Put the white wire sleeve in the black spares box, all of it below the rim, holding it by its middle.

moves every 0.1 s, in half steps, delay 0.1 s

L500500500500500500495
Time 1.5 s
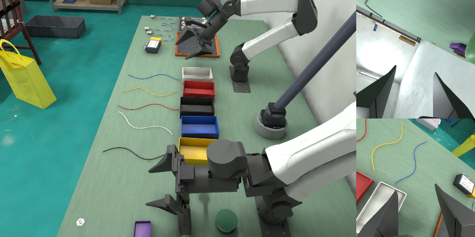C544 R505626474437578499443455569075 L486627326401514507497527404075

L496500517497502493500
L492502542493506481489
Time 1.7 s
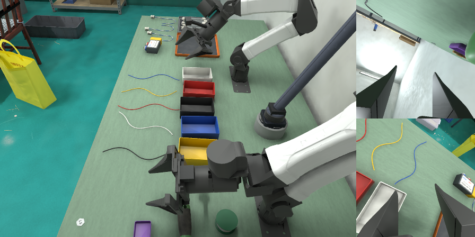C544 R505626474437578499443455569075 L486627326401514507497527404070

L486502577485512464500
L479498607479514448492
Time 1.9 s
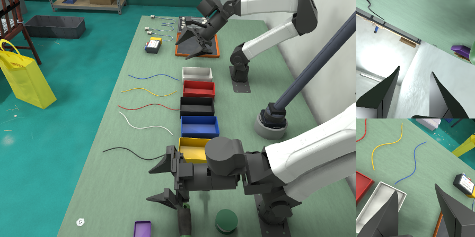C544 R505626474437578499443455569075 L485627330402517510495527404062

L477504621470514436500
L481520626464514427493
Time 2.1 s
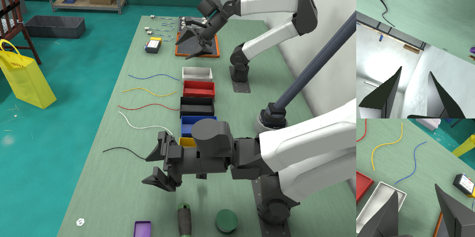C544 R505626474437578499443455569075 L482624340405526516490524404054

L489534621459512419500
L499546616457510415491
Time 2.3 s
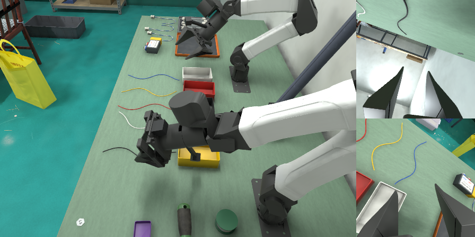C544 R505626474437578499443455569075 L478622353411540520487519403047

L505548615455512414500
L510548614456514413497
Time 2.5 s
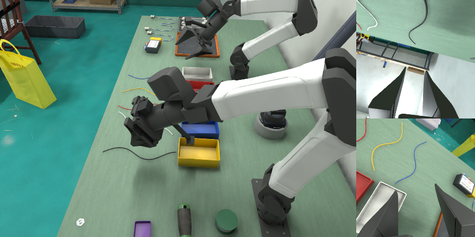C544 R505626474437578499443455569075 L474623364420556521485514402038

L515560607458512421500
L516578598464508434500
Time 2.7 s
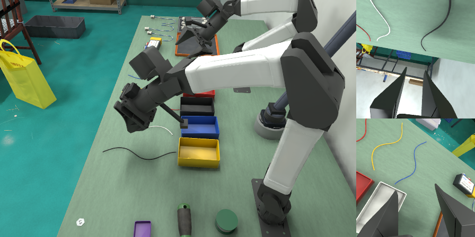C544 R505626474437578499443455569075 L471624376431570519482509402035

L520592580471504448500
L523598557479502463500
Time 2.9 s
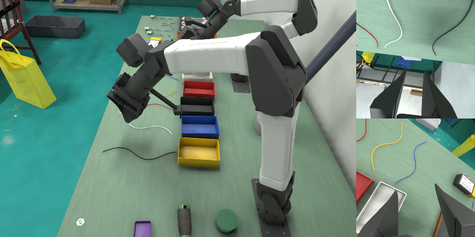C544 R505626474437578499443455569075 L469628386441579517479505402035

L519578534
L515554514
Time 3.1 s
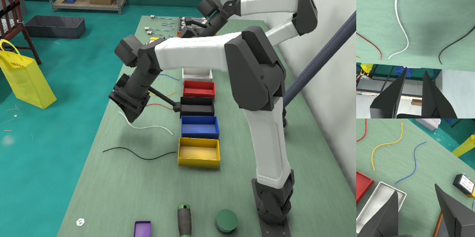C544 R505626474437578499443455569075 L470635390448584513478502402035

hold
hold
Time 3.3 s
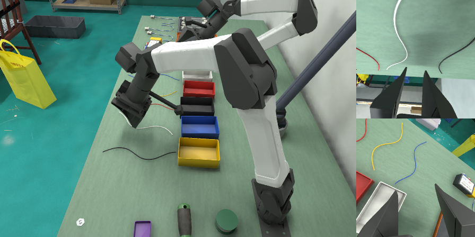C544 R505626474437578499443455569075 L471640391452587511479500402035

L503502507499498497496
L502514515501498498500
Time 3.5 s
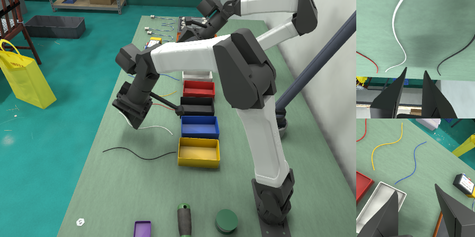C544 R505626474437578499443455569075 L471640391452587511479501402033

L499530528506498502497
L496548540509498504500
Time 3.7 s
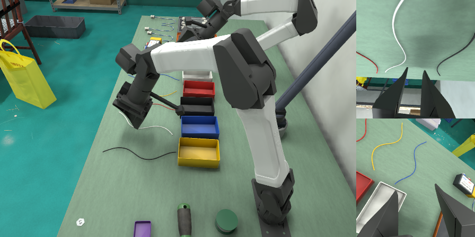C544 R505626474437578499443455569075 L471640391452587511479501402028

L494566546511500505500
L497578538
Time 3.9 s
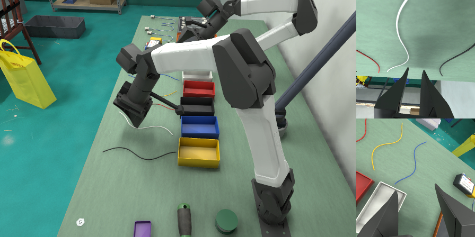C544 R505626474437578499443455569075 L471641394450586513479503402028

L498578525
L498566518
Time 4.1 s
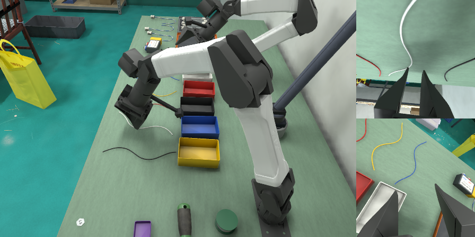C544 R505626474437578499443455569075 L471646396450586514479504402028

L497550515
L499536513
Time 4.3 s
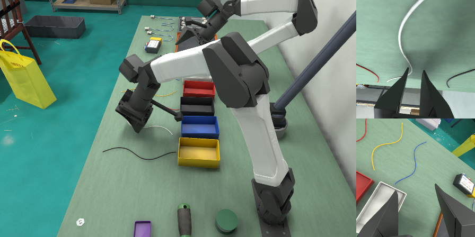C544 R505626474437578499443455569075 L470650396450586514479504402028

L500532512504500500472
hold
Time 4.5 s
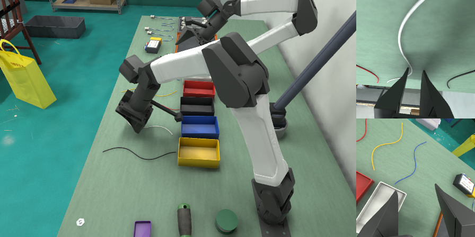C544 R505626474437578499443455569075 L470650396450585514479504402026

hold
hold
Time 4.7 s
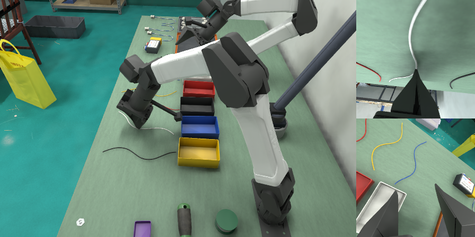C544 R505626474437578499443455569075 L470650397449585516479506402000

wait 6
L504516500
L503496502
L503468502
L505434503498500499500
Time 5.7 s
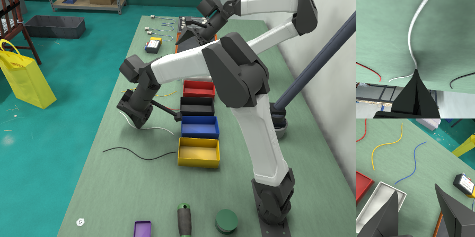C544 R505626474437578499443455569075 L470650397449585516479506402000

L506394502497502501500
L511364498496504502500
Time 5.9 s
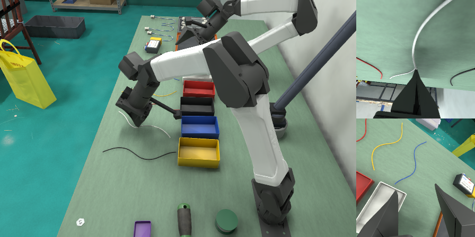C544 R505626474437578499443455569075 L469647398449585516479505402000

L514336497495506504500
L521318497496508507500
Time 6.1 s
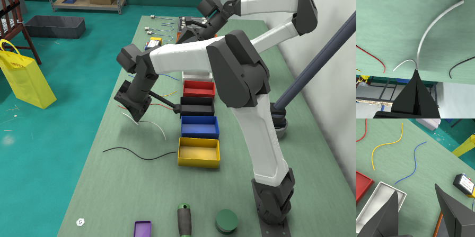C544 R505626474437578499443455569075 L469640398449585516478505402000

L538320503493510507500
L565340506490512505500
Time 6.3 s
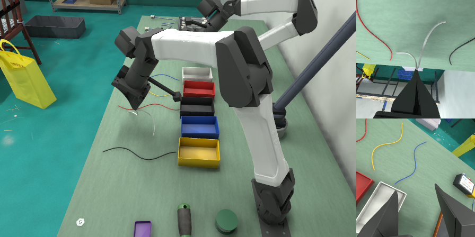C544 R505626474437578499443455569075 L468627400447583518477506403000

L596382517486514500500
L622426528485514497500
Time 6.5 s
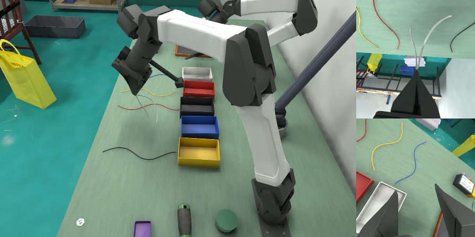C544 R505626474437578499443455569075 L471614403445581519474506404000

L635462537487512494500
L638484544490508494500
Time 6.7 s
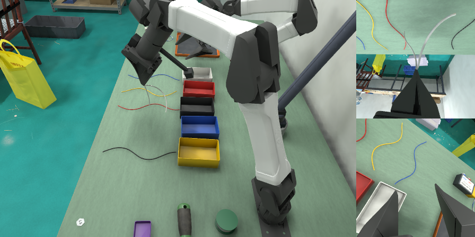C544 R505626474437578499443455569075 L479610407446582520469503405000

L631490548495504497500
L621490549497502501500
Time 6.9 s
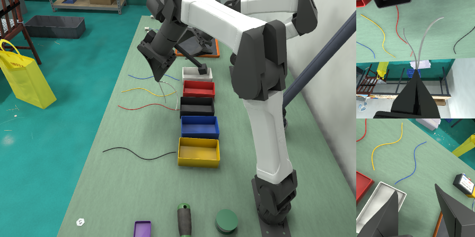C544 R505626474437578499443455569075 L490610412449584520465501406000

L606490542499500502500
L588490533499498502500
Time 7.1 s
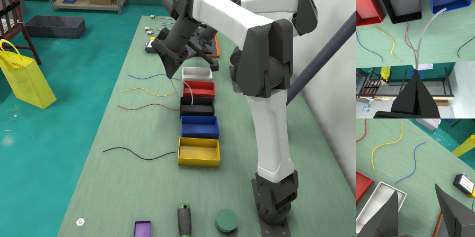C544 R505626474437578499443455569075 L499610417450584521462500408000

L556490517
hold
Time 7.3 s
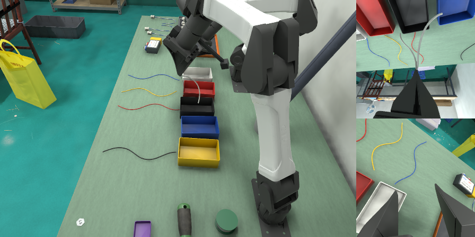C544 R505626474437578499443455569075 L506611420451585521460500408000

hold
hold
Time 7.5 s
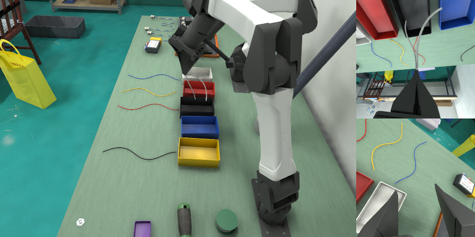C544 R505626474437578499443455569075 L509610421451585521461500408000

hold
L497490498
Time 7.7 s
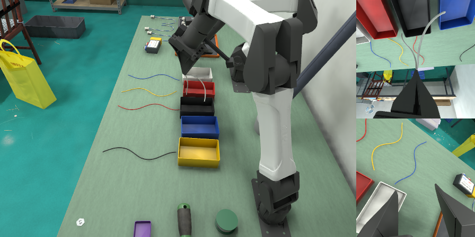C544 R505626474437578499443455569075 L509610420451585520462500408000

hold
hold
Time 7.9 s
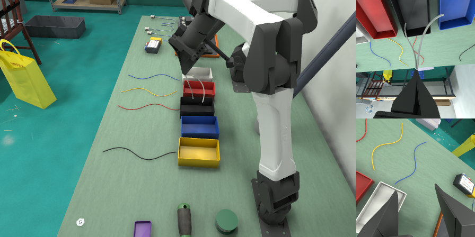C544 R505626474437578499443455569075 L509610420451585520462500408000

hold
hold
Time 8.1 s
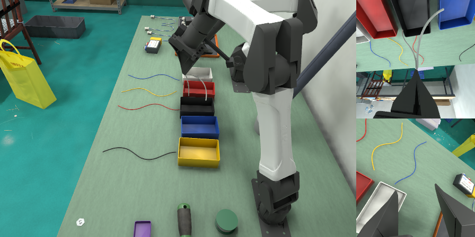C544 R505626474437578499443455569075 L509610420450584520462500407000

hold
hold
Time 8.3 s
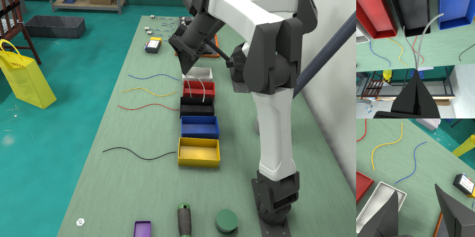C544 R505626474437578499443455569075 L509610420450584520462500407000

hold
hold
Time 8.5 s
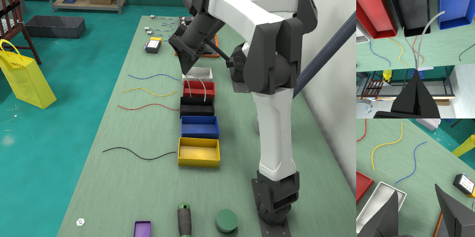C544 R505626474437578499443455569075 L509610420450584520462500407000

hold
hold
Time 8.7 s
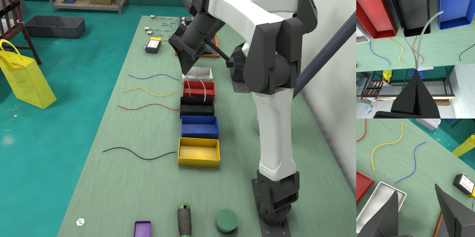C544 R505626474437578499443455569075 L509610420450584520462500407000

hold
hold
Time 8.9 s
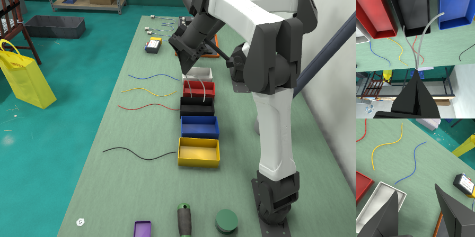C544 R505626474437578499443455569075 L509610420450584520462500407000

hold
hold
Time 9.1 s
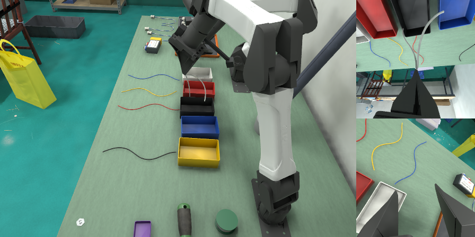C544 R505626474437578499443455569075 L509610420450584520462500407000

hold
hold
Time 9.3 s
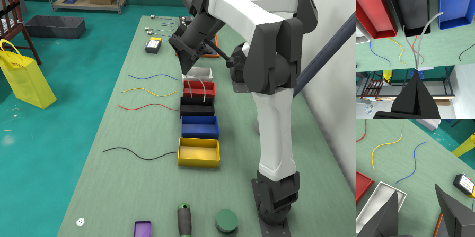C544 R505626474437578499443455569075 L509610420450584520462500407000

hold
hold
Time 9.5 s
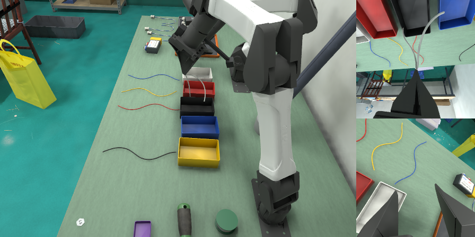C544 R505626474437578499443455569075 L509610420450584520462500407000

hold
hold
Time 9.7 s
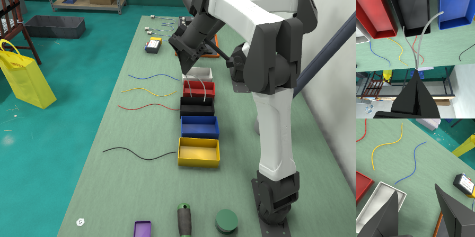C544 R505626474437578499443455569075 L509610420450584520462500407000

L523506491501502498500
L547516483499506494500
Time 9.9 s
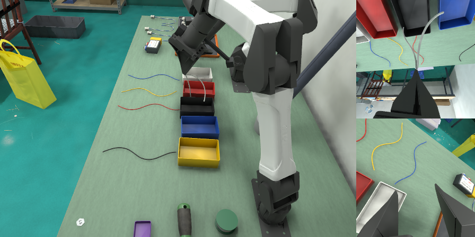C544 R505626474437578499443455569075 L509610420450584520462500407000

L576528475497512491500
L596526476500516488500
